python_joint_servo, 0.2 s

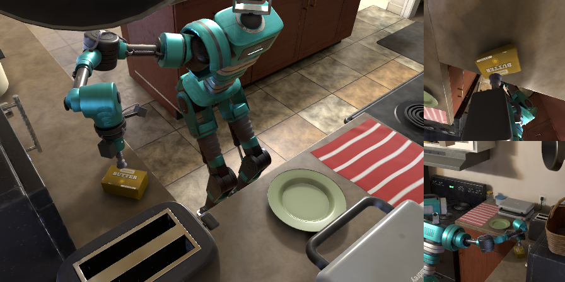R joints 72 114 -46 77 -71 87 -149, 288 -588 82, 16 -3 -99, -86 -50 -12, 40. Torso joints 388. Camera 907 -781 754, -57 43 -70, 60 80 0
arm.servo_j([1.256, 1.984, -0.797, 1.345, -1.247, 1.515, -2.603])
arm.gripper.move(0.040)
torso.move(0.388)

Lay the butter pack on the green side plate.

arm.servo_j([1.275, 1.981, -0.861, 1.362, -1.244, 1.466, -2.605])
